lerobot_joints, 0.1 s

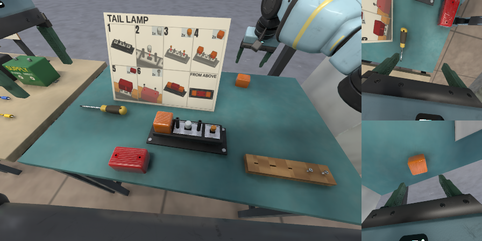R joints 131 16 -92 37 84 -83 -143, 757 -248 111, 29 -7 -95, 28 96 1, 85. L joints 153 58 -89 108 -65 110 -40, 437 301 235, 0 0 -100, -100 9 0, 110. Torso joints 330. Base. Head 4 52. Camera 214 5 384, 61 4 -79, 6 -100 0
{"right_j1.pos": 130.7, "right_j2.pos": 16.1, "right_j3.pos": -91.6, "right_j4.pos": 37.0, "right_j5.pos": 84.4, "right_j6.pos": -82.6, "right_j7.pos": -142.7, "right_grip.pos": 77, "left_j1.pos": 152.7, "left_j2.pos": 57.8, "left_j3.pos": -88.7, "left_j4.pos": 108.0, "left_j5.pos": -65.1, "left_j6.pos": 110.0, "left_j7.pos": -40.3, "left_grip.pos": 100, "t1.pos": 330.3, "forward.pos": 0.0, "left.pos": 0.0, "turn_left.pos": 0.0, "pan.pos": 3.6, "tilt.pos": 52.0}

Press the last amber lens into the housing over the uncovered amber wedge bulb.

{"right_j1.pos": 128.2, "right_j2.pos": 15.6, "right_j3.pos": -91.5, "right_j4.pos": 35.8, "right_j5.pos": 83.1, "right_j6.pos": -79.8, "right_j7.pos": -144.1, "right_grip.pos": 77, "left_j1.pos": 152.7, "left_j2.pos": 57.8, "left_j3.pos": -88.7, "left_j4.pos": 108.1, "left_j5.pos": -65.0, "left_j6.pos": 110.0, "left_j7.pos": -40.3, "left_grip.pos": 100, "t1.pos": 330.2, "forward.pos": 0.0, "left.pos": 0.0, "turn_left.pos": 0.0, "pan.pos": 3.6, "tilt.pos": 52.0}
